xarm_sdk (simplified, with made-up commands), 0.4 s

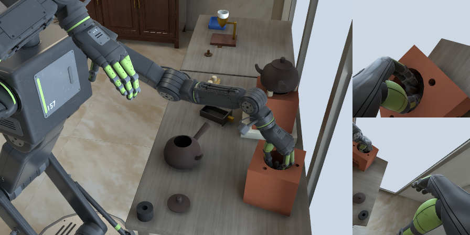R 351 -80 504, 0 0 -100, 100 0 0, 96, tips 15 -12 123, 21 106 124, 4 106 125, -13 107 122, -28 104 102. L 706 215 131, 1 1 -100, -99 13 -1, 16, tips 15 -30 124, 23 -61 125, 6 -60 125, -10 -42 57, -22 -41 52. Base. Camera 810 -683 984, -35 71 -62, 90 44 0
right.set_servo_cartesian([351.5, -79.7, 503.9, -179.9, 0.1, 90.0])
right.set_gripper_position(850)
right.move_thumb(15.0, -12.0, 123.1)
right.move_index(21.1, 105.6, 124.2)
right.move_middle(3.9, 106.3, 125.3)
right.move_ring(-12.5, 106.7, 121.6)
right.move_little(-28.1, 104.4, 102.2)
left.set_servo_cartesian([706.4, 215.3, 130.8, -179.5, 0.6, -97.4])
left.set_gripper_position(140)
left.move_thumb(14.8, -29.9, 124.4)
left.move_index(22.8, -61.1, 124.9)
left.move_middle(6.5, -60.3, 124.9)
left.move_ring(-10.3, -42.3, 56.8)
left.move_little(-22.2, -41.2, 51.7)
base.move(0.0, 0.0, 0.0)

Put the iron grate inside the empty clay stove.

right.set_servo_cartesian([352.7, -79.6, 503.6, -179.8, 0.1, 90.0])
left.set_servo_cartesian([708.2, 216.2, 142.0, -179.7, 0.6, -97.4])
left.set_gripper_position(197)
left.move_thumb(14.8, -29.2, 124.3)
left.move_index(23.8, -64.2, 125.0)
left.move_middle(6.4, -68.3, 124.8)
left.move_ring(-9.9, -41.3, 64.0)
left.move_little(-21.2, -39.2, 58.7)
base.move(0.1, 0.1, 0.0)
